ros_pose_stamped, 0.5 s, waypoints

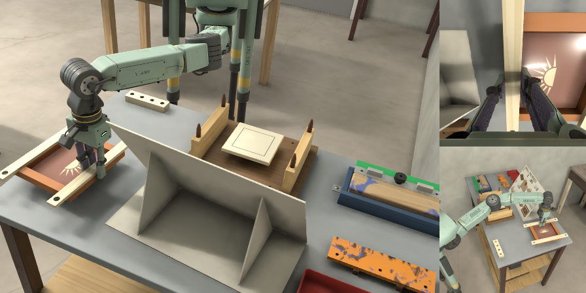R 804 -332 62, 1 0 -100, -55 -83 -1, 25. Base. Camera 1633 -150 792, -78 11 -62, 9 99 6
pose: {position: {x: 0.8035, y: -0.3322, z: 0.0615}, orientation: {x: -0.957, y: 0.289, z: -0.006, w: 0.003}}
gripper: {position: 0.0247}
base: {forward: 0.0000, left: 0.0000, turn_left: 0.000}

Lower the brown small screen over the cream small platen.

pose: {position: {x: 0.7600, y: -0.1908, z: 0.1765}, orientation: {x: -0.828, y: 0.561, z: 0.000, w: 0.002}}
gripper: {position: 0.0000}
base: {forward: -0.0002, left: 0.0000, turn_left: 0.000}
